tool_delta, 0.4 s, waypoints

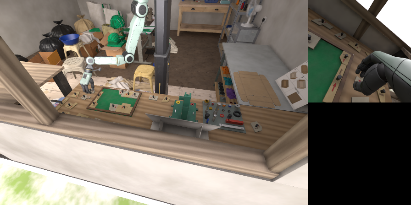R -596 808 991, 0 100 0, -39 0 -92, 25, tips 19 34 148, 31 78 150, 8 78 150, -13 48 80. Base. Camera 886, -2 70 71, 100 2 0

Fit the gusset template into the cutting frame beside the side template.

R347545502499499536499t500500500i500500500m500500499r500500500 B500500500
